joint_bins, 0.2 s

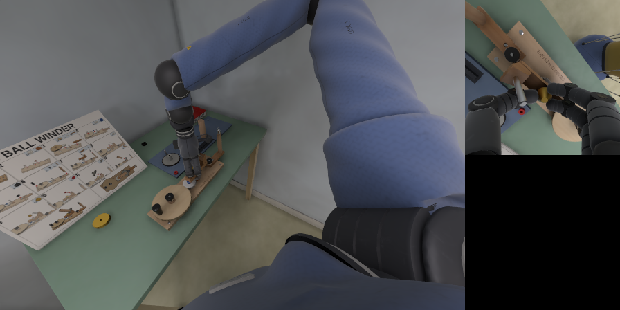R joints 119 30 -116 129 -66 14 20, 575 -90 81, -1 1 -100, -97 24 1, 12, tips 0 -18 158, 15 16 159, -15 17 160. Torso joints 589. Base. Camera 129 -42 577, 63 -32 -70, -45 -89 0

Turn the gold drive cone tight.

127 128 129 128 128 128 137 1 128 126 129 128 129 128 128 129 129 128 128 128 128
